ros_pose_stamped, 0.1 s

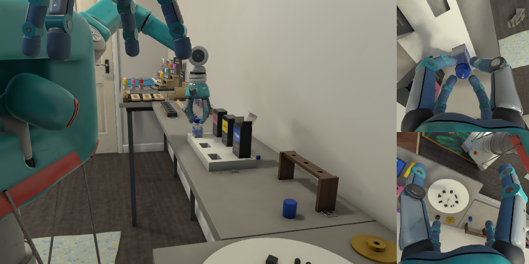R 294 -140 324, 0 0 -100, 0 100 0, 126, tips 0 -73 123, 72 0 123, 0 72 123, -72 0 123. L 264 633 89, 1 -1 -100, -73 -68 1, 34, tips 0 24 123, 24 0 123, 0 -24 123, -23 0 123. Base. Camera 424 -423 321, -14 96 -25, 99 15 1
right_pose: {position: {x: 0.2943, y: -0.1403, z: 0.3240}, orientation: {x: 0.000, y: -1.000, z: 0.000, w: 0.001}}
right_gripper: {position: 0.1261}
right_thumb: {thumb_x: 0.0000, thumb_y: -0.0726, thumb_z: 0.1232}
right_index: {index_x: 0.0724, index_y: 0.0000, index_z: 0.1233}
right_middle: {middle_x: 0.0000, middle_y: 0.0724, middle_z: 0.1233}
right_ring: {ring_x: -0.0724, ring_y: 0.0000, ring_z: 0.1233}
left_pose: {position: {x: 0.2641, y: 0.6329, z: 0.0890}, orientation: {x: 0.918, y: -0.398, z: 0.005, w: 0.006}}
left_gripper: {position: 0.0342}
left_thumb: {thumb_x: 0.0000, thumb_y: 0.0237, thumb_z: 0.1230}
left_index: {index_x: 0.0238, index_y: 0.0000, index_z: 0.1230}
left_middle: {middle_x: 0.0000, middle_y: -0.0239, middle_z: 0.1233}
left_ring: {ring_x: -0.0233, ring_y: 0.0000, ring_z: 0.1228}
base: {forward: 0.0000, left: 0.0000, turn_left: 0.000}

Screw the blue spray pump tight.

right_pose: {position: {x: 0.2944, y: -0.1404, z: 0.3240}, orientation: {x: 0.000, y: -1.000, z: 0.000, w: 0.001}}
left_pose: {position: {x: 0.2640, y: 0.6336, z: 0.0888}, orientation: {x: 0.984, y: -0.177, z: 0.005, w: 0.008}}
left_gripper: {position: 0.0341}
left_thumb: {thumb_x: 0.0000, thumb_y: 0.0229, thumb_z: 0.1233}
left_index: {index_x: 0.0240, index_y: 0.0000, index_z: 0.1234}
left_middle: {middle_x: 0.0000, middle_y: -0.0243, middle_z: 0.1236}
left_ring: {ring_x: -0.0236, ring_y: 0.0000, ring_z: 0.1229}
